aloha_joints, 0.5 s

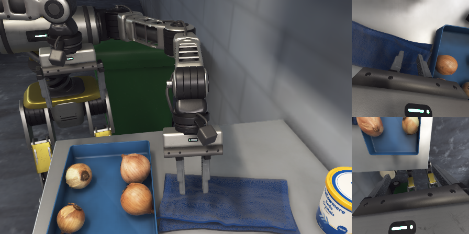R joints 121 5 -101 84 -59 87 -105, 401 44 1050, 0 0 -100, 0 -100 0, 110. L joints 94 26 -91 47 -92 73 3, 672 233 956, 34 -6 -94, -32 -95 -5, 35. Torso joints 363. Camera 1035 47 1390, -78 31 -55, 36 93 2
[1.641, 0.448, -1.590, 0.825, -1.603, 1.274, 0.055, 0.32, 2.105, 0.088, -1.759, 1.459, -1.026, 1.511, -1.838, 1.00, 0.363]

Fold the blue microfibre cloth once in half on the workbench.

[1.689, 0.472, -1.735, 0.935, -1.757, 1.220, 0.559, 0.32, 2.105, 0.088, -1.759, 1.459, -1.026, 1.511, -1.838, 1.00, 0.363]
